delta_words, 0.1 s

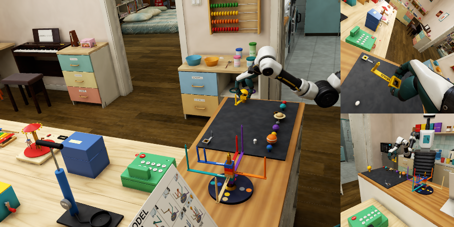R 267 663 1362, 0 100 0, -74 1 67, 26, tips 15 24 124, 23 66 126, 6 66 125, -10 42 56, -22 42 51. Base. Camera 894, -6 46 88, 99 13 0

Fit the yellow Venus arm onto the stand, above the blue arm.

R left 21 up 9 near 8 cw 4 close 15t503523493i498487496m500491497r500500500l501499500 B500500500
